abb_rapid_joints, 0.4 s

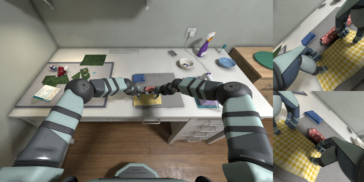R joints 91 26 53 76 27 10 -34, 609 -137 149, -9 20 -98, 100 2 -9, 31, tips 13 18 104, 18 61 105, 3 61 106, -10 62 103. L joints 90 1 52 64 32 9 -18, 604 -19 151, -10 -22 -97, -100 2 9, 30, tips 13 -18 105, 17 -60 105, 3 -61 106, -11 -61 103. Torso joints 813. Base. Head 0 52. Camera 130 -1 819, 61 0 -79, 0 -100 0
T_ROB_R: MoveAbsJ [91.1,25.7,53.2,75.6,27.0,10.1,-34.2], vmax, fine, tool0;
T_ROB_R: g_MoveTo 30.6;
T_ROB_R: Set_thumb [12.6,17.9,104.3];
T_ROB_R: Set_index [18.0,60.9,105.3];
T_ROB_R: Set_middle [3.3,61.3,105.6];
T_ROB_R: Set_ring [-10.5,62.1,102.6];
T_ROB_L: MoveAbsJ [90.3,1.3,51.8,63.7,32.5,9.5,-17.6], vmax, fine, tool0;
T_ROB_L: g_MoveTo 30.1;
T_ROB_L: Set_thumb [12.9,-18.0,104.7];
T_ROB_L: Set_index [17.1,-60.3,105.4];
T_ROB_L: Set_middle [3.4,-61.1,105.6];
T_ROB_L: Set_ring [-10.5,-61.5,102.6];
Set_torso [812.6];
Set_base [0.0,0.0,0.0];
Set_head [0.1,52.0];

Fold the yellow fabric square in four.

T_ROB_R: MoveAbsJ [95.5,28.7,53.2,82.1,29.5,11.7,-32.8], vmax, fine, tool0;
T_ROB_R: g_MoveTo 31.1;
T_ROB_R: Set_thumb [12.8,17.9,104.3];
T_ROB_R: Set_index [17.5,60.5,105.3];
T_ROB_R: Set_middle [3.3,61.2,104.9];
T_ROB_R: Set_ring [-10.6,61.7,101.9];
T_ROB_L: MoveAbsJ [96.3,7.3,50.0,76.6,27.6,12.2,-23.2], vmax, fine, tool0;
T_ROB_L: g_MoveTo 30.0;
T_ROB_L: Set_thumb [12.6,-17.3,104.7];
T_ROB_L: Set_index [17.2,-60.3,105.4];
T_ROB_L: Set_middle [3.5,-60.6,106.0];
T_ROB_L: Set_ring [-11.2,-61.0,102.0];
Set_base [0.2,-0.1,0.0];
